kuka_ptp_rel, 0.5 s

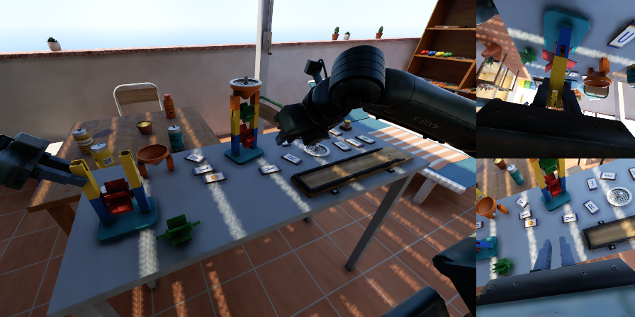R joints 88 74 -62 133 -108 89 58, 439 -291 223, 65 -3 -76, -5 -100 0, 17. L joints 69 38 -46 76 -75 88 126, 552 149 168, 1 -73 -68, 100 2 0, 25. Torso joints 336. Base. Head -23 34. Camera 111 -35 442, 76 -32 -56, -39 -92 0

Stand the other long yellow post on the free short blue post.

L: PTP_REL {A1 -0.05, A2 0.01, A3 0.04, A4 0.01, A5 0.03, A6 -0.03, A7 -0.01}
L: GRIP(44.3)
